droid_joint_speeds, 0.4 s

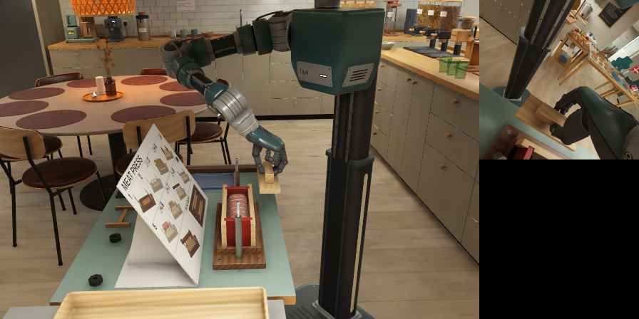R joints 77 34 -106 122 103 -59 -68, 260 13 153, 0 -1 -100, -83 55 0, 19, tips 15 28 124, 24 62 125, 6 62 125, -10 43 56, -22 42 51. Torso joints 810. Base. Camera 913 835 622, -52 -77 -38, -82 57 -2

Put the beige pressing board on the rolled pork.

[0.05, -0.23, 0.19, -0.77, 0.41, -0.33, -0.53, 0.95, 0.000, 0.000, 0.000, 0.000, 0.000, 0.000, 0.000, 0.000, 0.000, 0.000, 0.000, 0.000, 0.000, 0.000, 0.000, -0.004, 0.000, 0.000, 0.000]
